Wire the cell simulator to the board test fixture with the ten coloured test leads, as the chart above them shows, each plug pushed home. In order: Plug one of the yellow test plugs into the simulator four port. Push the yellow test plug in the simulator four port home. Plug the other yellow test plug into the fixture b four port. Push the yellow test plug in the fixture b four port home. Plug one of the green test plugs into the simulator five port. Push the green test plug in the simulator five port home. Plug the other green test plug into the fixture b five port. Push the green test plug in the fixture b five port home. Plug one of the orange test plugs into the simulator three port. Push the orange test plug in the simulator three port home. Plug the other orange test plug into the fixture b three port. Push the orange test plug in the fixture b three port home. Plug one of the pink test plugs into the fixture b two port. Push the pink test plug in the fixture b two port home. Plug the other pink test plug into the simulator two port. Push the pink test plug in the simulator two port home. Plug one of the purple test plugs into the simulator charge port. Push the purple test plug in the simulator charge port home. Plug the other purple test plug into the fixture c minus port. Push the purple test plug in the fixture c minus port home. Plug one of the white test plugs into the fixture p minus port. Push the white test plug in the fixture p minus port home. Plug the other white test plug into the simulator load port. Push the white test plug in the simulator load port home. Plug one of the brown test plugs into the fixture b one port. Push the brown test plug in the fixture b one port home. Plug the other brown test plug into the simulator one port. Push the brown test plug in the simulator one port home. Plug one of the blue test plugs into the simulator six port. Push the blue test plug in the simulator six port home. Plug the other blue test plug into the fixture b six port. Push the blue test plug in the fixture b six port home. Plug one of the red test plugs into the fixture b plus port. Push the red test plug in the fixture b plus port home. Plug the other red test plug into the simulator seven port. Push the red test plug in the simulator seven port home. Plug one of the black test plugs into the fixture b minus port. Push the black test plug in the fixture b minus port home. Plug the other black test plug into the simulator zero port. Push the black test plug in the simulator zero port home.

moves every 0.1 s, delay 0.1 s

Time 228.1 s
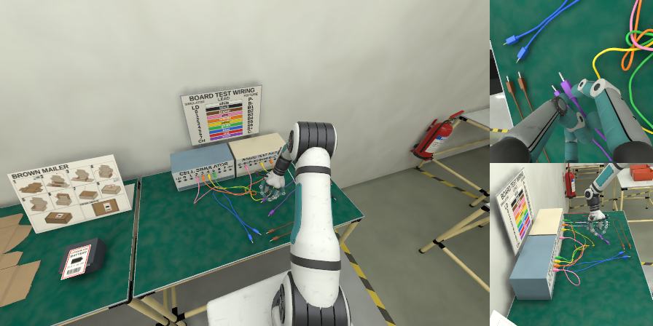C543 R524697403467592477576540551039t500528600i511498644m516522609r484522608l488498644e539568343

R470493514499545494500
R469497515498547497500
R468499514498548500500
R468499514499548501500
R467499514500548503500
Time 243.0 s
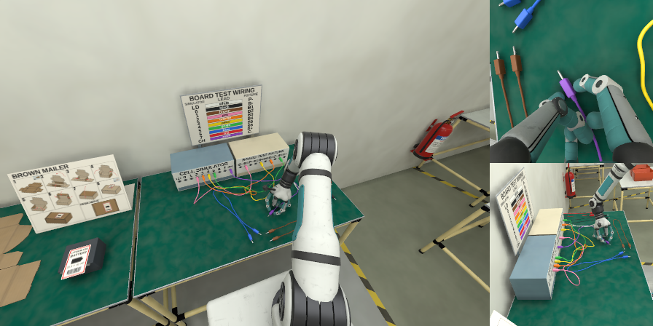C543 R536717393467587462558550565039t500528600i517495647m516522609r484522608l482494647e546585352

Ri487504493l513504493
Ri487504493l513504493
Ri488503492l512504492
Ri487502492l513502492
Ri487501492
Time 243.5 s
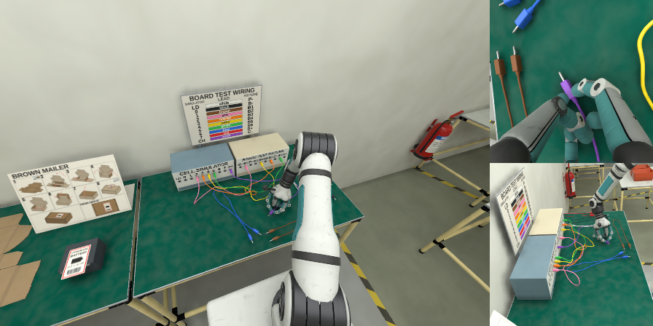C543 R536717393467587463558550565039t500528600i511498644m516522609r484522608l488498644e546585352

hold
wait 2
R500496499
R500490499
R500476500501501499500
R501463502503503498500
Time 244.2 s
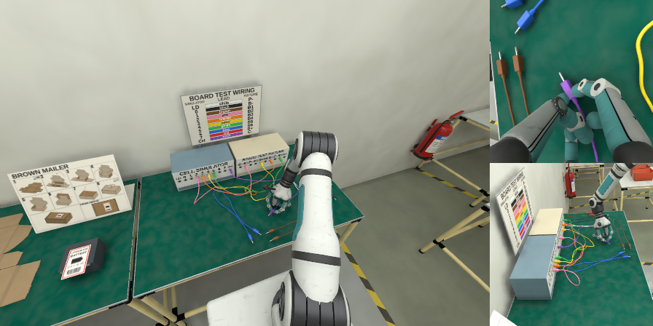C543 R536715393467587463558550564039t500528600i511498644m516522609r484522608l488498644e546581350

R504456508505511495500
R508458516506522493500
R513470525505533493500
R516483533503541494500
R516493537501546496500
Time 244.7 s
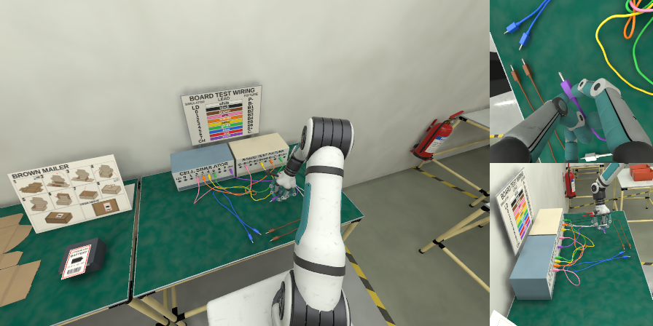C543 R539696401467592481580538546039t500528600i511498643m516522609r484522608l488498644e547567341

R516497538501548497500
R516499537501548499500
R516499537501548500500
R515500537502548502500
R514500538504547504500
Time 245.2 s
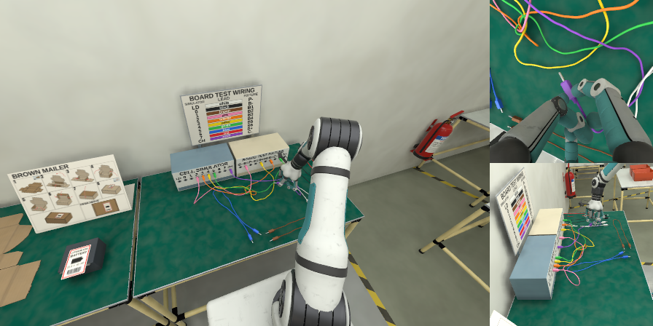C543 R548695423468594512587534466039t500528600i511498643m516522609r484522608l488498644e550568341

R512501540506545505500
R508503541507541505500
R502505540508531504500
R497507537507520502500
R494507530505510501500
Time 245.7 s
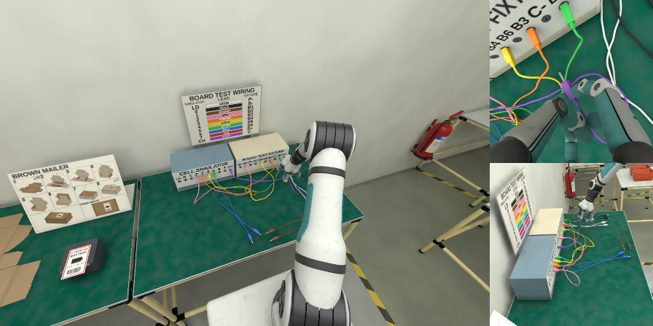C543 R553696448481588543533547418039t500528600i511498643m516522609r484522608l488498644e549575346

R492506522
R495503513
R497501506501500500500
hold
hold
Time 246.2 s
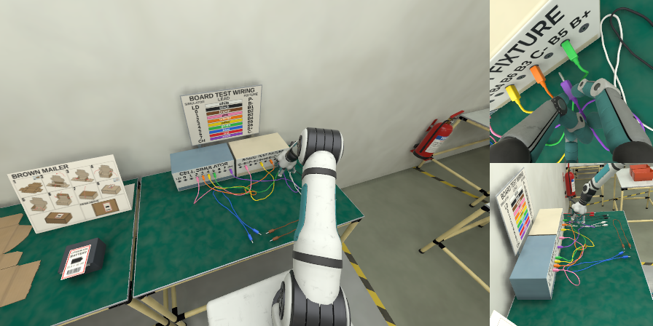C543 R551699457483587547528550418039t500528600i511498643m516522609r484522608l488498644e547580349

hold
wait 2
R499499500
R499499502501500500500
R497499506
R496499510501500501500
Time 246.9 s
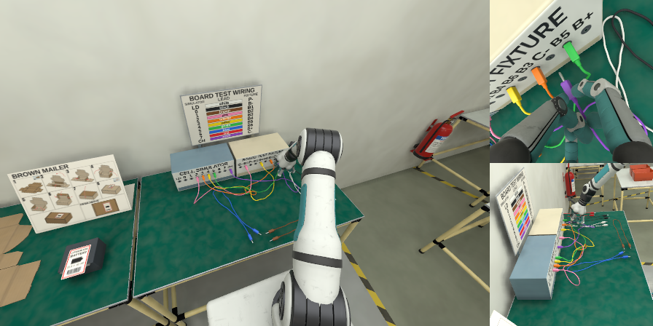C543 R550699459483586548528551419039t500528600i511498643m516522609r484522608l488498644e547581350

R494499513
R494499515501501500500
R495498515
R496498512
R497497508
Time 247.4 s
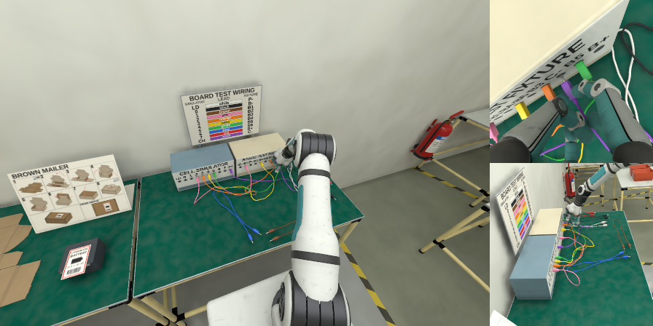C543 R547699466483586549528552419039t500528600i511501643m516522609r484522608l488501643e546587353

R498498505
R499500502
R499500501
R499500500
R500499498
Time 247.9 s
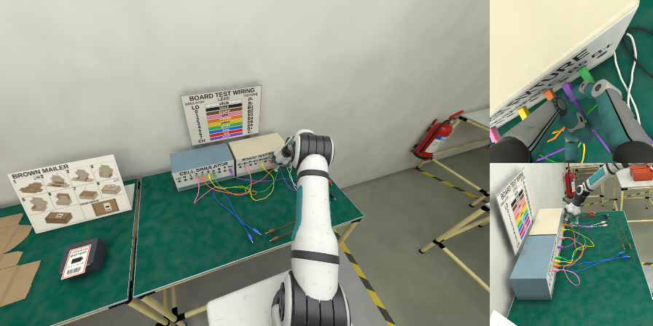C543 R547699467483586549527552419039t500528600i511501643m516522609r484522608l488501643e545588353

hold
hold
Ri506498500l494498500
hold
Ri506498500l494498500
Ri506498500l494498500
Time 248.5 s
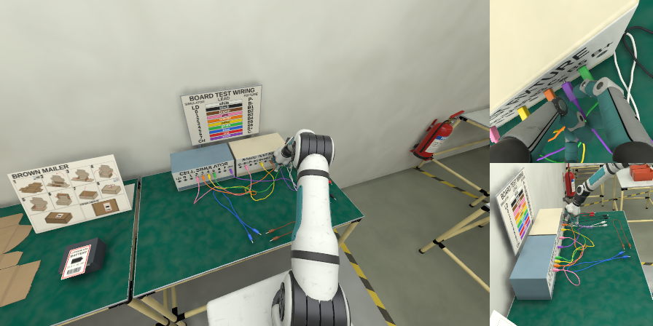C543 R547699467483585549528552419039t500528600i514499642m516522609r484522608l486499642e546587353

Ri506498500l494498500
Ri506498499l494499499
Ri506499499l493500499
Ri507500499l493500500
Ri508500501l491500502
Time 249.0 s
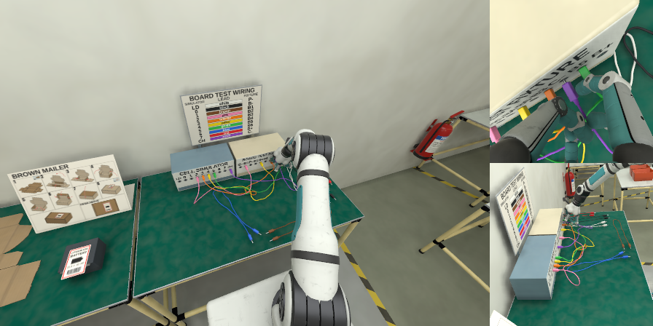C543 R547699467483585549528552419039t500528600i520497640m516522609r484522608l480497640e546587353

Ri508501503l490500504
Ri503502503l492501504
Ri499504502l495502503
R500500498i496505501l498502503
R500501495499499500500i495505500l499502502
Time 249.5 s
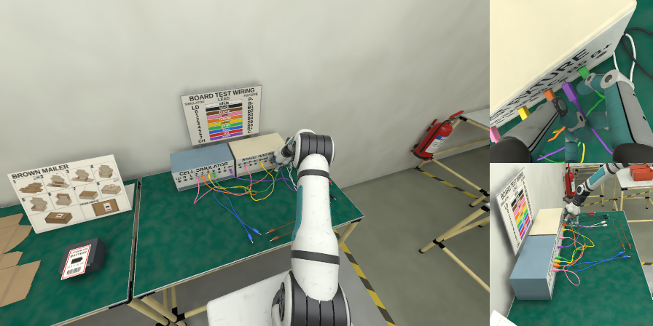C543 R547699467483585549528552419039t500528600i520498640m516522609r484522608l478498640e546587353

R502502492i497503501l500501502
R503503490499500500500i501499502l499501503
R503502491i503497501l497499503
R502499495499500499500i503496501l500498502
Rl500496501
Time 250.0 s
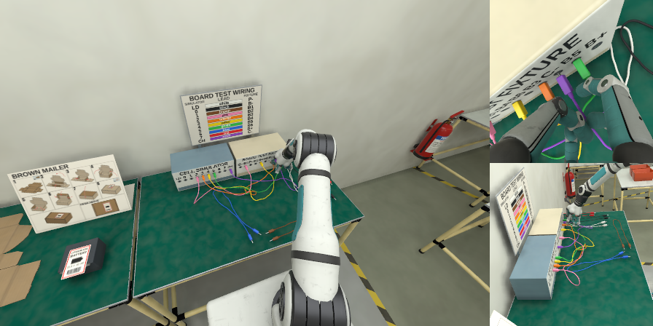C543 R548700463483586548528551418039t500528600i519499642m516522609r484522608l479498644e546586352

R500499499500500500500i501498501l501498499
Rl501500499
Ri500499501
Ri493499500l507500500
Rl508500499
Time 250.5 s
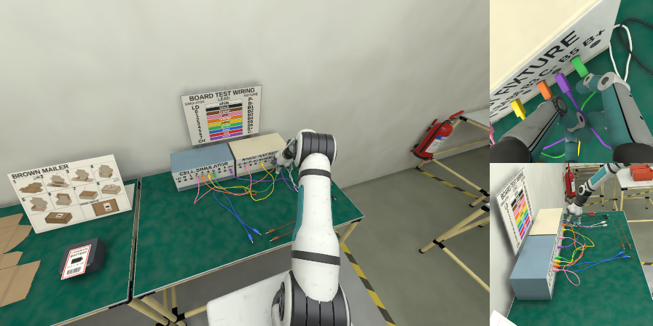C543 R548700463484587547528550418039t500528600i519496643m516522609r484522608l481496644e546586352

Ri492500499l509501498
Ri491502497l509502496
Ri491503496l509503496
Ri491503496l509503496
Ri490503495l509502496
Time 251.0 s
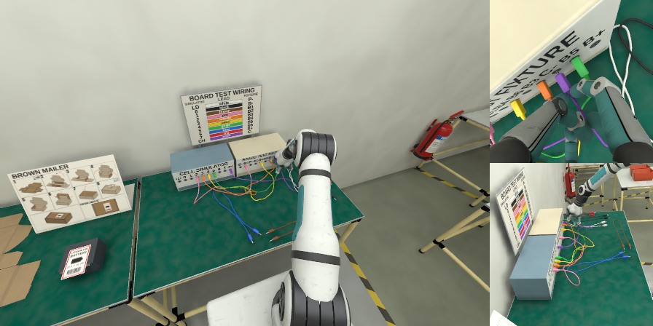C543 R548700463484587547528550418039t500528600i510497642m516522609r484522608l490498642e546586352

Rl510502495
Rl510501494
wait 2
R499498501
R498498504
R497498507
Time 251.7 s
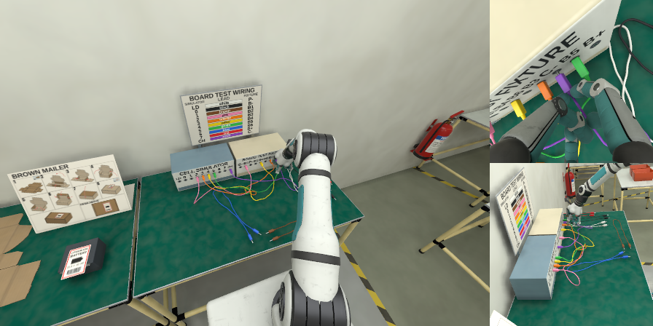C543 R548700464484587547528550418039t500528600i510499642m516522609r484522608l490500642e546586352

R496498509
R496498510
R496497510i491496496l510495496
R497497509i491494497l509493496
R497496508i491492497l509491497
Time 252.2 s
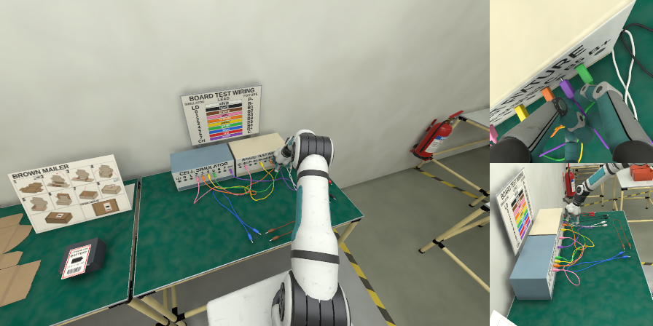C543 R547699467484587547528549418039t500528600i510506641m516522609r484522608l490506640e545589354

R497496508
R497497507i492492497
Rl509491497
R497498506
R497500506
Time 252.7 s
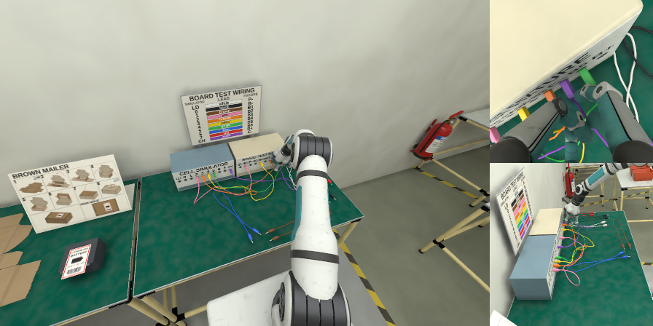C543 R547699468484587546528549418039t500528600i510506641m516522609r484522608l490506641e545589354

R498501505
R499501502
R501500497
R502500495
R502499494
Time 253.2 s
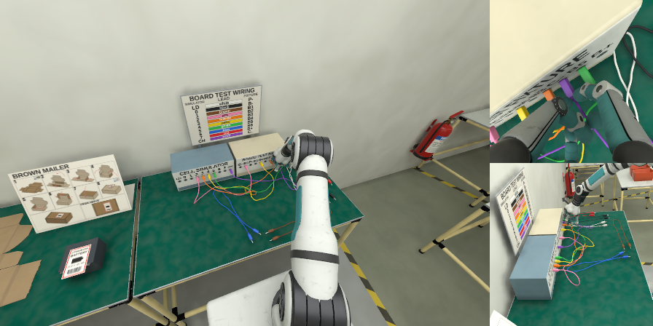C543 R547699467484587547528550418039t500528600i510503641m516522609r484522608l490502641e545588354

R501498495
hold
Ri491500495l509500495
hold
Ri506498500l494498500
hold
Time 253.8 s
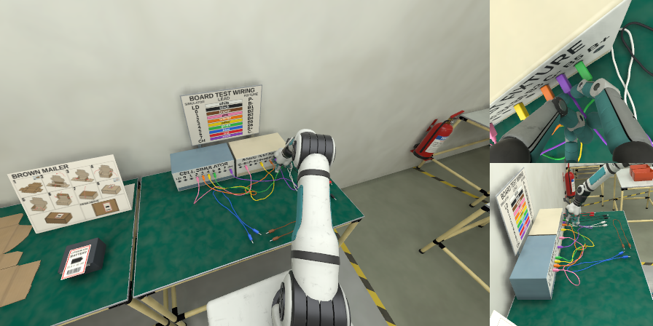C543 R548699465484587547528550418039t500528600i510498642m516522609r484522608l490498642e546587352

hold
Ri506498500l494498500
Ri504498502l495498502
Ri502498503l498499503
Ri498499502l501500502
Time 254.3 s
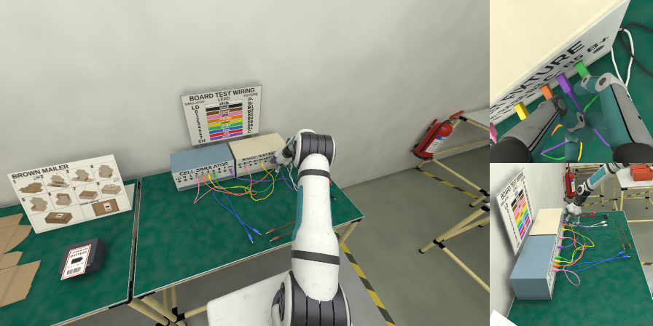C543 R548699465484587547528550418039t500528600i517496643m516522609r484522608l482495643e546586353

Ri496499501l504500501
Ri496499501l504500501
Ri501499502l500499502
Ri503500502
Ri504500501l497500501
Ri506500502l495500501
